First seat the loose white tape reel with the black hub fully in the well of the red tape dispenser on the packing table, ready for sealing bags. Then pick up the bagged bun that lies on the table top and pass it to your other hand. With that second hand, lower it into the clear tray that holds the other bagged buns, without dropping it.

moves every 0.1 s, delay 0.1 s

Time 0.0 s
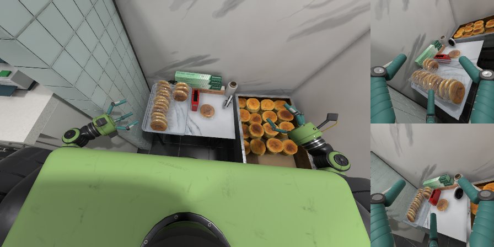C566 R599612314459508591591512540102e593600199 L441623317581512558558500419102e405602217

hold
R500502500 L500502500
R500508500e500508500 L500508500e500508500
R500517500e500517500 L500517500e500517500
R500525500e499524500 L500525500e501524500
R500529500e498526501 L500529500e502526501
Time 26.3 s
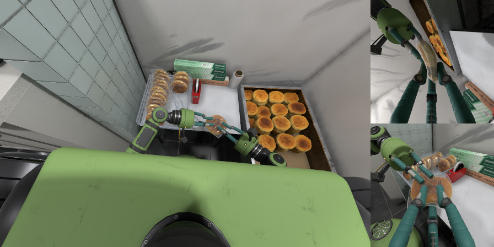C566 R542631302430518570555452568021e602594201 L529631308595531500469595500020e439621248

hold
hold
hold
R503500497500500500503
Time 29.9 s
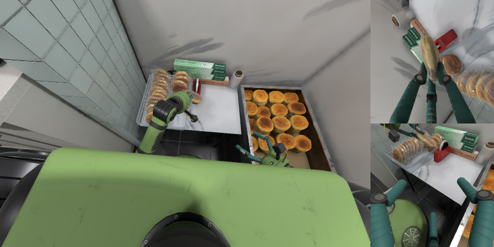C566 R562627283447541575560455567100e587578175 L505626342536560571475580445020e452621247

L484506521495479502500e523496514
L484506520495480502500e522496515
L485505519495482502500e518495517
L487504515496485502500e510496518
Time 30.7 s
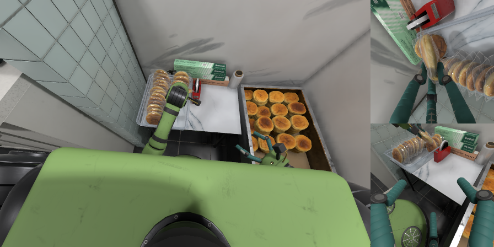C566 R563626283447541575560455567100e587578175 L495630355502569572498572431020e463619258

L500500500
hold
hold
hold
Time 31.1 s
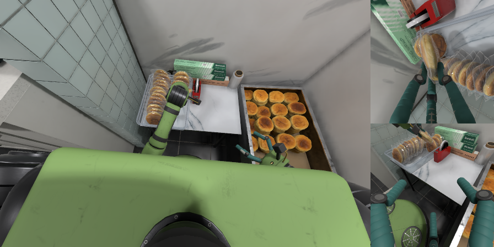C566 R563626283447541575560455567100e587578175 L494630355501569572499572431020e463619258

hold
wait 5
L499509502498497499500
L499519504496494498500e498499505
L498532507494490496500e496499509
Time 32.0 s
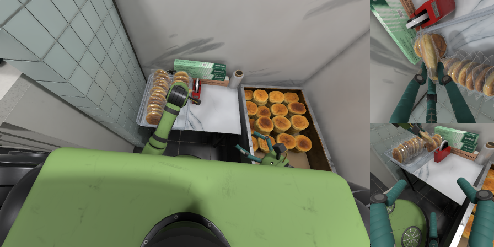C566 R563626283447541575560455567100e587578175 L494631355500570571500571430020e464619258

L497541508493488495500e498498510
L496547506493487495500e497498510
L496546503493488495500e496499508
L496540498496492497500e496500502
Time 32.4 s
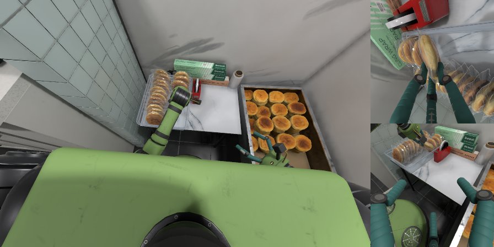C566 R563627283447541575560455567100e587578175 L494645358495576565514565425020e463618262

L497533494497496498500e497502495
L498526491e497503491
L499522490e496503491
L499519491
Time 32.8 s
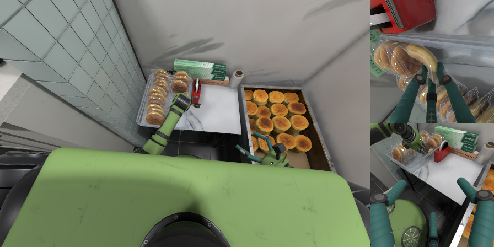C566 R563627283447541575560455567100e587578175 L492658356492579561522561424020e462618261

L499517492
L500511495
hold
hold
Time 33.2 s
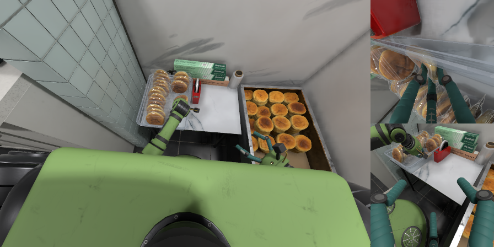C566 R563627283447541575560455567100e587578175 L492664353492579561522561424020e461619258

hold
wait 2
L500497498500500500525
L500494495
L501490489
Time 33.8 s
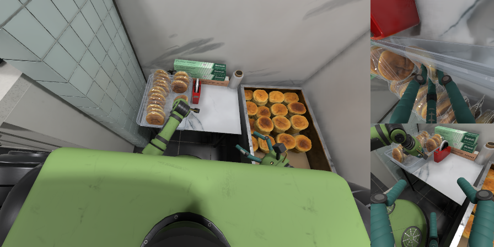C566 R563627283447541575560455567100e587578175 L492664353492579561522561424022e461619258

L502485485500500500510
L504471485
L504458487500501500512e503500493
L503446491502504501500e500500498
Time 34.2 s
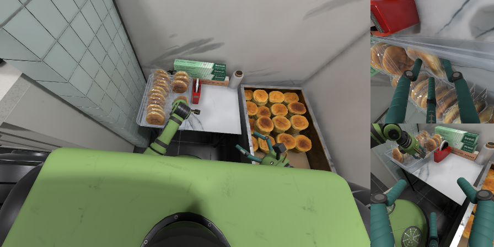C566 R563627283447541575560455567100e587578175 L492659348492579561522561424048e461620253

L502443493504508502520e496501502
L501446496507512503500e490501503
L501453499508516504523
L501460501509517505500
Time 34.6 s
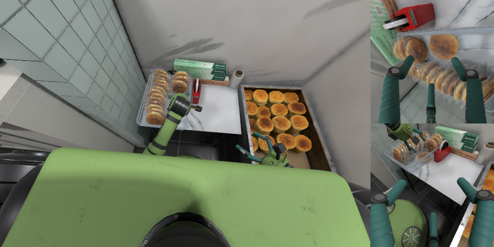C566 R562626283447541575560455567100e587578175 L493638345496576565514565425078e460620253

L501465502508516505512
L501473501507512503500
L501481501505509502500
L500490501
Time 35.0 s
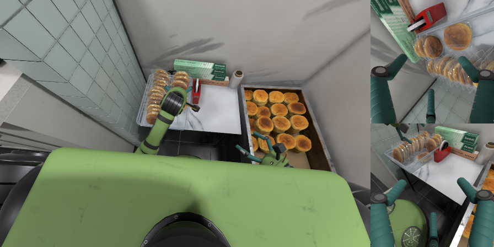C566 R563627283447541574560455567100e587578175 L494625345506569572496573431100e454621255

hold
hold
hold
hold
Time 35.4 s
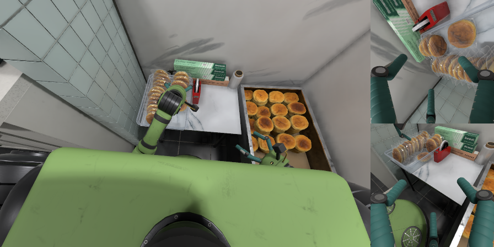C566 R562627283447541575560455567100e587578175 L494622345509567574492574433100e452621256

hold
hold
hold
hold
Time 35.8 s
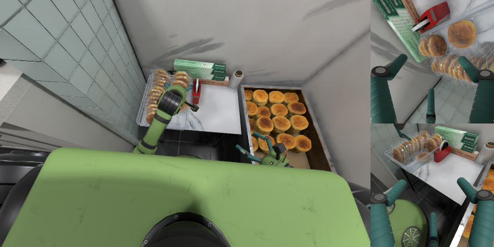C566 R562627283447541575560455567100e587578175 L494622346509567574492574433100e453621256

hold
hold
hold
hold
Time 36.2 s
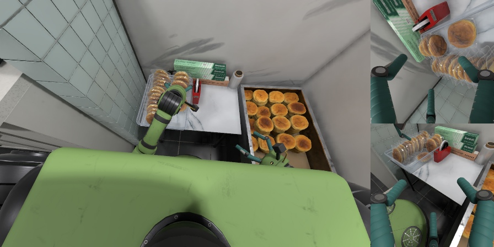C566 R562627283447541575560455567100e587578175 L494622346509567574492574433100e453621256

done
